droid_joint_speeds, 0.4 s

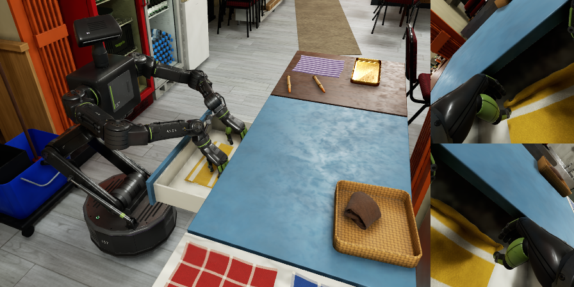R joints 91 27 -102 81 63 -62 64, 609 -117 725, -9 -1 -100, 100 -1 -9, 31, tips 15 24 124, 21 69 125, 4 69 125, -13 70 122, -28 72 109. L joints 69 27 -72 86 36 -73 58, 616 103 725, 7 0 -100, -100 0 -7, 30, tips 15 -24 125, 21 -69 125, 4 -69 125, -12 -70 122, -27 -72 109. Torso joints 230. Base. Camera 1051 -1153 1661, -32 75 -58, 92 38 -3

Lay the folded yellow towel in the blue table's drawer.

[0.01, 0.01, 0.01, 0.01, 0.01, -0.02, -0.01, 0.68, 0.000, 0.000, 0.000, 0.000, 0.000, 0.000, 0.003, -0.001, 0.002, 0.000, 0.000, 0.000, 0.000, 0.000, 0.000, 0.01, 0.00, 0.01, 0.02, 0.01, -0.02, 0.00, 0.68, 0.000, 0.000, 0.000, 0.000, 0.000, 0.000, 0.000, -0.004, 0.002, 0.000, 0.000, 0.000, 0.000, 0.000, 0.000, 0.000, 0.000, 0.000, 0.000]
